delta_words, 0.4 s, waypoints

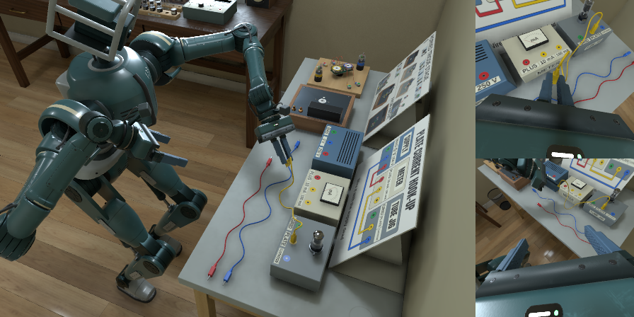R -176 696 759, 71 63 31, 48 -12 -87, 110. L 135 845 878, 36 64 -68, -90 5 -43, 11. Base. Camera 964, -1 69 72, 100 2 0

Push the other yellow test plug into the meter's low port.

R right 0 L right 21 down 4 near 34 tipnear 15 ccw 2 tipright 5 close 11 B499500500
